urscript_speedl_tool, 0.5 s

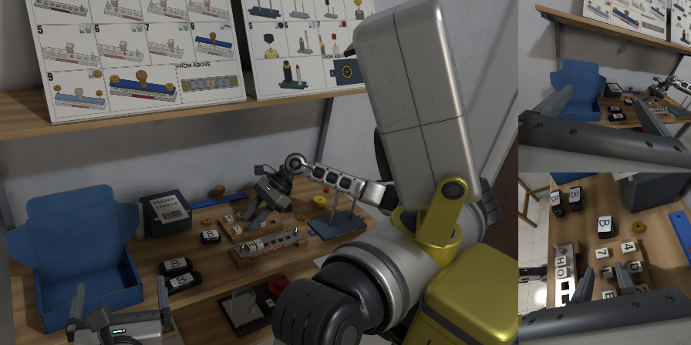R 42 723 910, -55 77 -32, -49 1 87, 37. L -173 512 447, -26 7 96, 97 4 26, 110. Base. Camera 774, 5 52 85, 100 -9 0

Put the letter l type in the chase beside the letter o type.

speedl(in_tool([-0.012, -0.002, 0.015, -0.01, 0.00, -0.01]), a=5) # right
rq_move(169) # right
speedl(in_tool([0.000, 0.000, 0.000, 0.00, 0.00, 0.00]), a=5) # left
rq_move(0) # left
set_base([0.000, 0.000, 0.000])
